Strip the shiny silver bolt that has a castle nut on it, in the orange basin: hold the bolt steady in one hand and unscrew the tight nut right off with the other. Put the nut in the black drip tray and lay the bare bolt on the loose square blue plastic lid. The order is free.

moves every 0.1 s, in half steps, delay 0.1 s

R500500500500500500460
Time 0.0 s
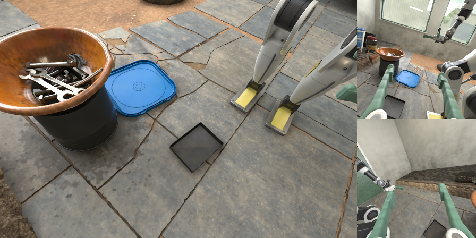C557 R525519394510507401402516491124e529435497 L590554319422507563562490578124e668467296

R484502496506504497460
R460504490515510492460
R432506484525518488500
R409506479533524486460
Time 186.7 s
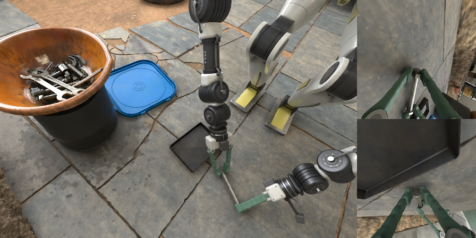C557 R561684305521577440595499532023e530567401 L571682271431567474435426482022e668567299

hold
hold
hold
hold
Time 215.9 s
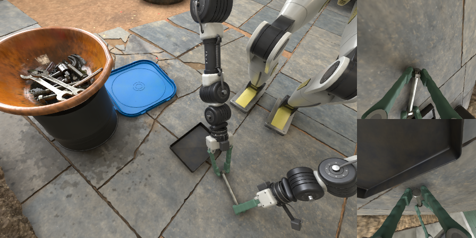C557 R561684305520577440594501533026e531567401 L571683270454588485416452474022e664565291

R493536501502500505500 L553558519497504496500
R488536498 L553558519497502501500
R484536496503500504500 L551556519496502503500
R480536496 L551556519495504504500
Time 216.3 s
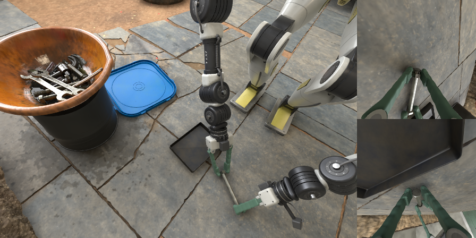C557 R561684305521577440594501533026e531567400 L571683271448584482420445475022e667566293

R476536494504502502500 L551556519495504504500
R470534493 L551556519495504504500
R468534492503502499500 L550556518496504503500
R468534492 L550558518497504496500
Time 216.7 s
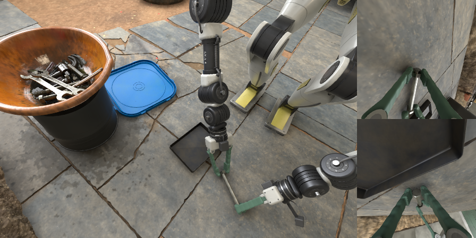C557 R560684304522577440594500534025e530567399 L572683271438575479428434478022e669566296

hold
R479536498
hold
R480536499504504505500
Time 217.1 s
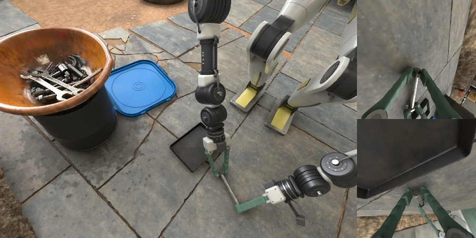C557 R559684304524576440594498535024e529566399 L572682271435573478430432478022e669566296

hold
hold
hold
hold
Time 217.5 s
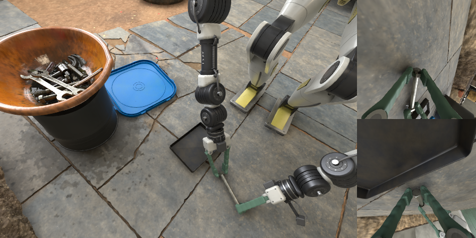C557 R559684304523577440594498534024e529566399 L572682271435573478431432478022e669566296

hold
hold
hold
hold
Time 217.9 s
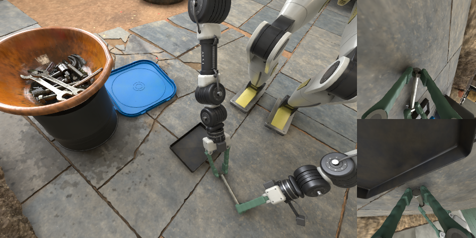C557 R559684304523577440594498534024e529566399 L572682271435573478431432478022e669566296

hold
hold
hold
hold
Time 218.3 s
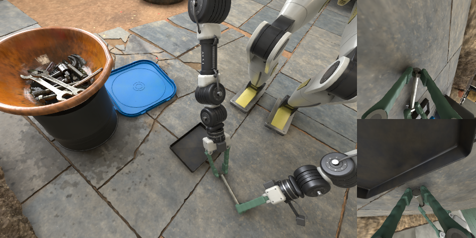C557 R559684304523577440594498534024e529566399 L572682271435573478431432478022e669566296

hold
hold
hold
hold
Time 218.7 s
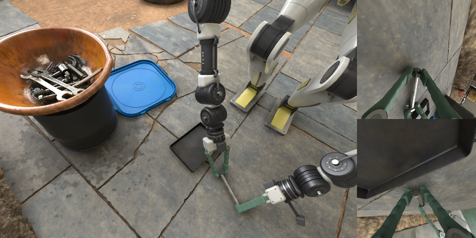C557 R559684304523577440594498534024e529566399 L572682271435573478431432478022e669566296

hold
hold
hold
hold
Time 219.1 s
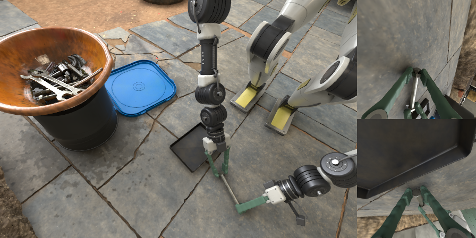C557 R559684304523577440594498534024e529566399 L572682271435573478431432478022e669566296

hold
hold
hold
hold
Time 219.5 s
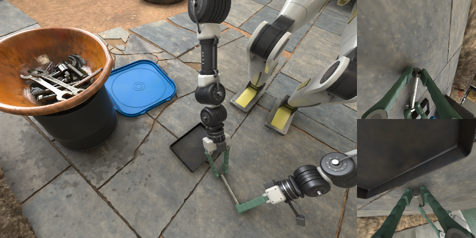C557 R559684304523577440594498534024e529566399 L572682271435573478431432478022e669566296

hold
hold
hold
hold
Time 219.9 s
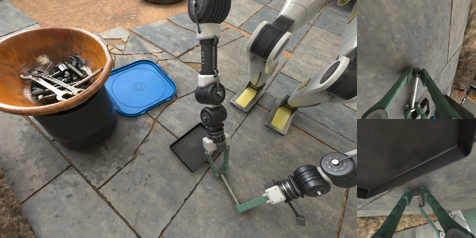C557 R559684304523577440594498534024e529566399 L572682271435573478431432478022e669566296

hold
hold
hold
hold
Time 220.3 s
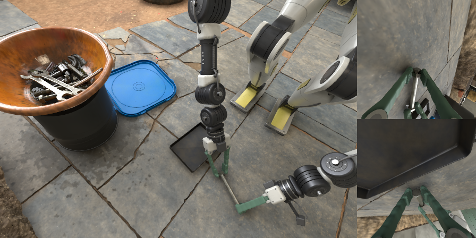C557 R559684304523577440594498534024e529566399 L572682271435573478431432478022e669566296

hold
hold
hold
hold
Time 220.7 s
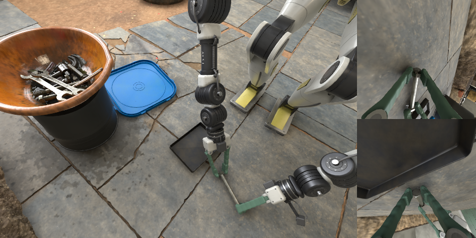C557 R559684304523577440594498534024e529566399 L572682271435573478431432478022e669566296

hold
hold
hold
hold
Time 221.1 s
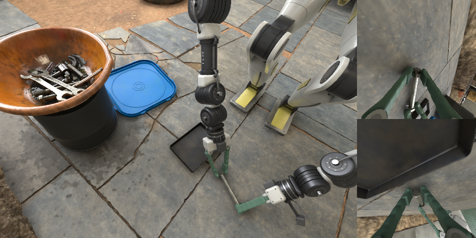C557 R559684304523577440594498534024e529566399 L572682271435573478431432478022e669566296

hold
hold
hold
hold
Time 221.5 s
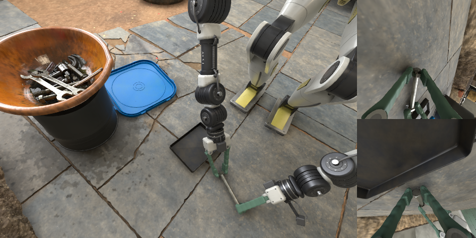C557 R559684304523577440594498534024e529566399 L572682271435573478431432478022e669566296

hold
hold
hold
hold
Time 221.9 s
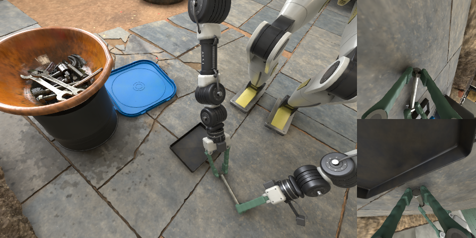C557 R559684304523577440594498534024e529566399 L572682271435573478431432478022e669566296

hold
hold
hold
hold
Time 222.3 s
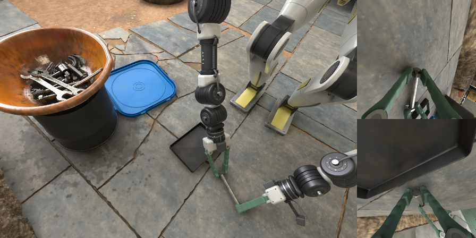C557 R559684304523577440594498534024e529566399 L572682271435573478431431478022e669566296

hold
hold
hold
hold
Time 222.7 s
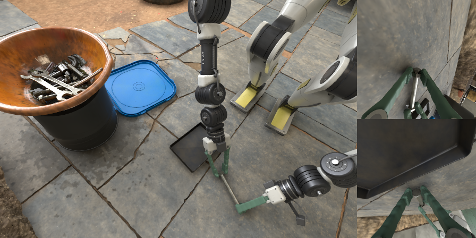C557 R559684304523577440594498534024e529566399 L572682271435573478431431478022e669566296

hold
hold
hold
hold
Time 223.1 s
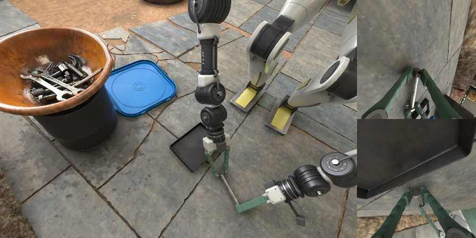C557 R559684304523577440594498534024e529566399 L572682271435573478431431478022e669566296

hold
hold
hold
hold
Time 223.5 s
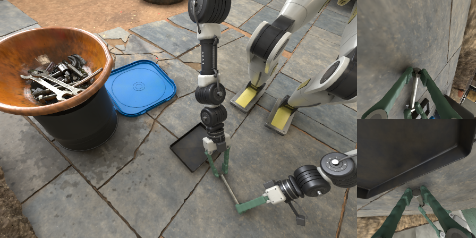C557 R559684304523577440594498534024e529566399 L572682271435573478431431478022e669566296

hold
hold
hold
hold
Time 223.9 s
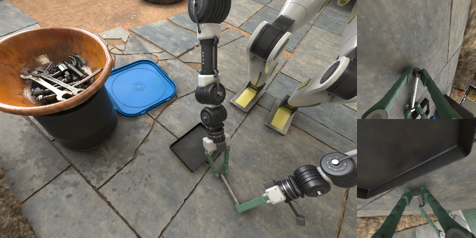C557 R559684304523577440594498534024e529567399 L572682271435573478431431478022e669566296

hold
hold
hold
hold
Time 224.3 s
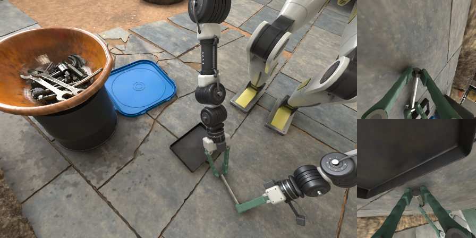C557 R559684304523577440594498534024e529567399 L572682271435573478431431478022e669566296

hold
hold
hold
hold
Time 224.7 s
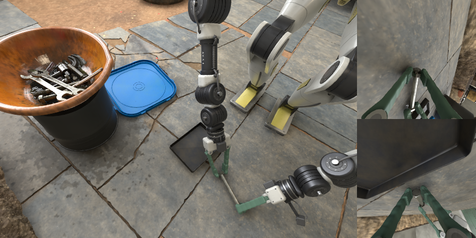C557 R559684304523577440594498534024e529567399 L572682271435573478431431478022e669566296

hold
hold
hold
hold
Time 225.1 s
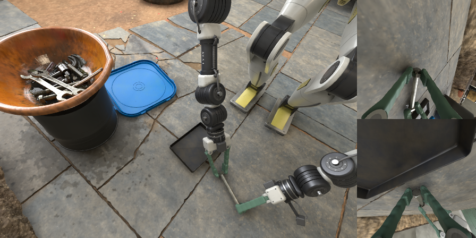C557 R559684304523577440594498534024e529567399 L572682271435573478431431478022e669566296

hold
hold
hold
hold
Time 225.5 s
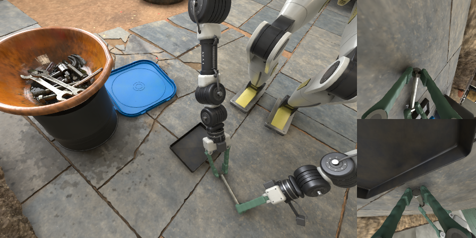C557 R559684304523577440594498534024e529567399 L572682271435573478431431478022e669566296

hold
hold
hold
hold
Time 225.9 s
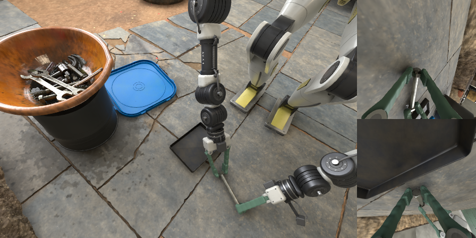C557 R559684304523577440594498534024e529567399 L572682271435573478431431478022e669566296

hold
hold
hold
hold
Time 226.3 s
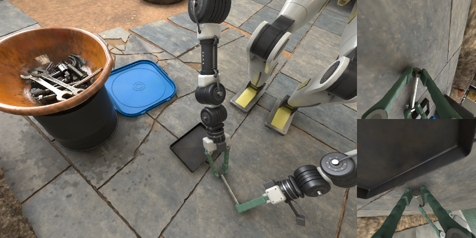C557 R559684304523577440594498534024e529567399 L572682271435573478431431478022e669566296

hold
hold
hold
hold
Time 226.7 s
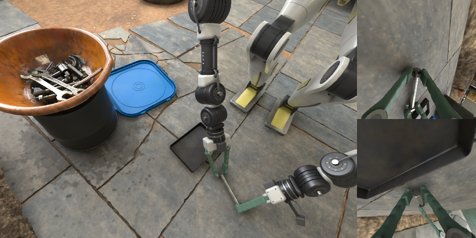C557 R559684304523577440594498534024e529567399 L572682271435573478431431478022e669566296

hold
hold
hold
hold
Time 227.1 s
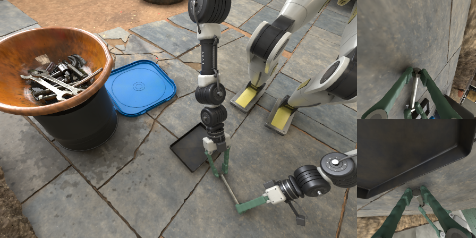C557 R559684304523577440594498534024e529567399 L572682271435573478431431478022e669566296

hold
hold
hold
hold
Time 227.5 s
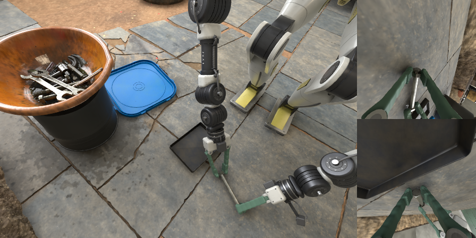C557 R559684304523577440594498534024e529567399 L572682271435573478431431478022e669566296

hold
hold
hold
hold
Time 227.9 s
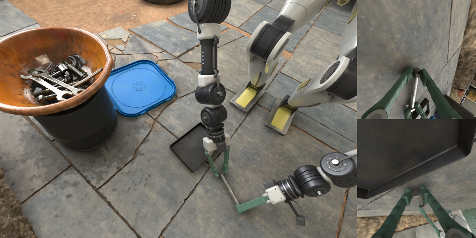C557 R559684304523577440594498534024e529567399 L572682271435573478431431478022e669566296

hold
hold
hold
hold
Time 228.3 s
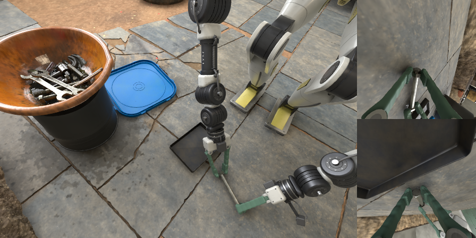C557 R559684304523577440594498534024e529567399 L572682271435573478431431478022e669566296

hold
hold
hold
hold
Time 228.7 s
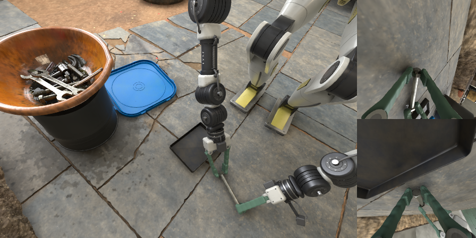C557 R559684304523577440594498534024e529567399 L572682271435573478431431478022e669566296

hold
hold
hold
hold
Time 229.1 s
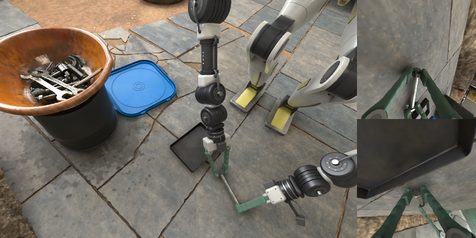C557 R559684304523577440594498534024e529567399 L572682271435573478431431478022e669566296

hold
hold
hold
hold
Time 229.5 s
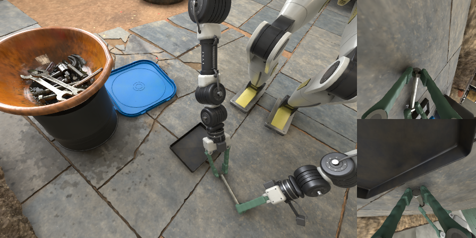C557 R559684304523577440594498534024e529567399 L572682271435573478431431478022e669566296

hold
hold
hold
hold
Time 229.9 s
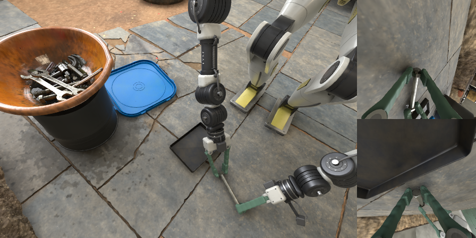C557 R559684304523577440594498534024e529567399 L572682271435573478431431478022e669566296

hold
hold
hold
hold
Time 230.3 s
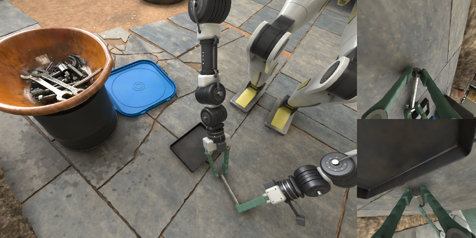C557 R559684304523577440594498534024e529567399 L572682271435573478431431478022e669566296

hold
hold
hold
hold
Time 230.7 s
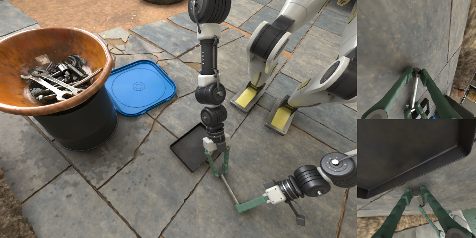C557 R559684304523577440594498534024e529567399 L572682271435573478431431478022e669566296

hold
hold
hold
hold
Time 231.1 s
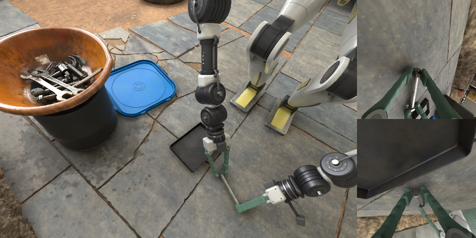C557 R559684304523577440594498534024e529567399 L572682271435573478431431478022e669566296

hold
hold
hold
hold
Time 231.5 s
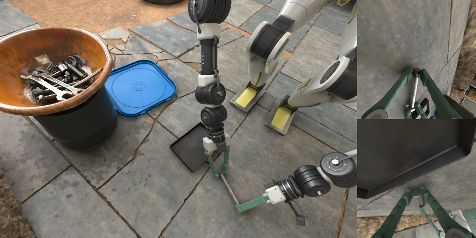C557 R559684304523577440594498534024e529567399 L572682271435573478431431478022e669566296

hold
hold
hold
hold
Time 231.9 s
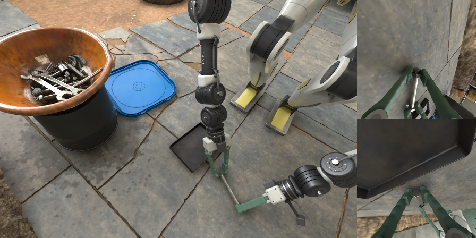C557 R559684304523577440594498534024e529567399 L572682271435573478431431478022e669566296

hold
hold
hold
hold
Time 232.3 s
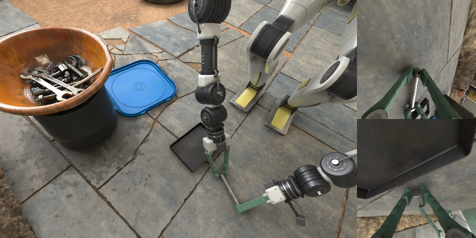C557 R559684304523577440594498534024e529567399 L572682271435573478431431478022e669566296

hold
hold
hold
hold
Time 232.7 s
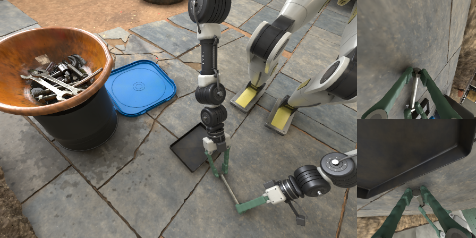C557 R559684304523577440594498534024e529567399 L572682271435573478431431478022e669566296

hold
hold
hold
R485528499503500504500 L540548515499502488500
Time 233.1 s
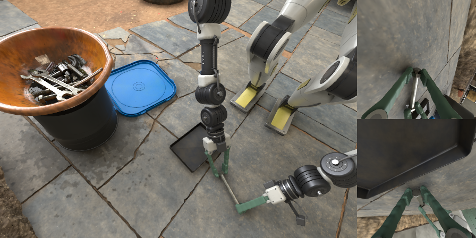C557 R559684304523577440594498534024e529567399 L572682271435573478431431478022e669566296

R488520501503498504500 L530538512500500491500
R491512500503496504500 L522528510503498495500
R496504500502494501500 L513516505504496497500
R500498500 L505506503504496502500
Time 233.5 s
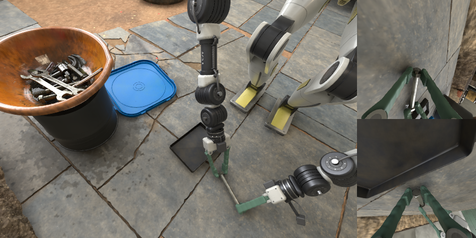C557 R558684303523577441594499535024e528566399 L572682271434572477432430477022e670566297

R505492503500494500500 L497498501504496505500
R509488505501498498500 L496494503
R511488506501500494500 L495490502501502503500
R516488509503504490500 L498486504499506502500
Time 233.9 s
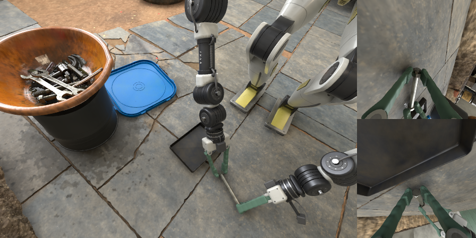C557 R558682304525578442593497536024e527566401 L572682271433571477434429474022e671566298

R519484510505506487500 L497482505498508504500
R523480517507510483500 L497478510498510504500
R524476519507512479500 L499474515497514505500
R527474521506514476500 L500472516496516507500
